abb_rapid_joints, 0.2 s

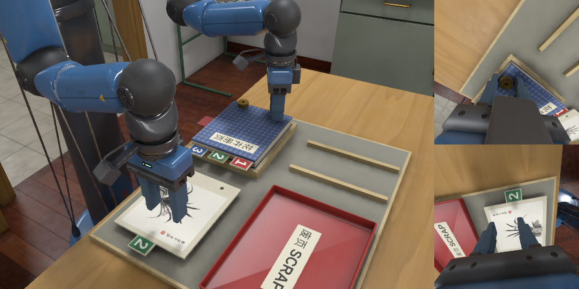R joints 9 -2 111 0 -110 -100, 412 -269 91, 0 0 -100, -100 -1 0, 45. L joints -14 0 105 0 -104 43, 422 128 65, 0 0 -100, 49 -87 0, 37. Torso joints 743. Base. Camera 747 -600 558, -45 66 -60, 84 54 -4
T_ROB_R: MoveAbsJ [9.2,-1.9,111.3,0.1,-109.5,-99.6], vmax, fine, tool0;
T_ROB_R: g_MoveTo 44.6;
T_ROB_L: MoveAbsJ [-14.4,-0.1,104.7,-0.1,-104.5,43.4], vmax, fine, tool0;
T_ROB_L: g_MoveTo 37.0;
Set_torso [743.1];
Set_base [0.0,0.0,0.0];

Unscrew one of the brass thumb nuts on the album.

T_ROB_L: MoveAbsJ [-14.4,0.0,104.5,-0.2,-104.5,15.5], vmax, fine, tool0;
Set_base [0.1,0.1,0.0];
